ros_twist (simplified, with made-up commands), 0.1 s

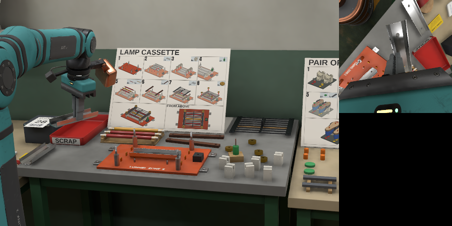R 554 242 139, 3 15 -99, 21 97 15, 4. Camera -598 -880 598, 79 54 -28, 55 -83 -4

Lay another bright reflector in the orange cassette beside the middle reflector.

twist: {linear: {x: 0.038, y: -0.269, z: 0.004}, angular: {x: 0.03, y: 0.00, z: -1.00}}
gripper: {position: 0.000}
